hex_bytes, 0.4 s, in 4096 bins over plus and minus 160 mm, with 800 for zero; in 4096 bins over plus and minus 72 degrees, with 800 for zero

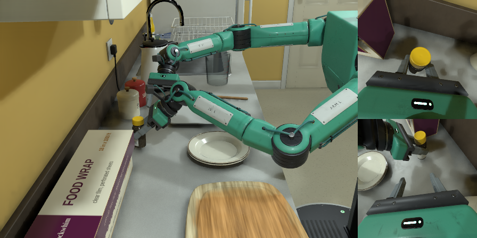R -89 537 1223, -20 68 -71, -96 -1 27, 68. L -158 577 1093, -77 64 -1, -2 0 100, 41. Camera 642, -1 44 90, 100 3 0

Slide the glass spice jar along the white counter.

8047FD8058008008006286CF86A75C7777FD870B70
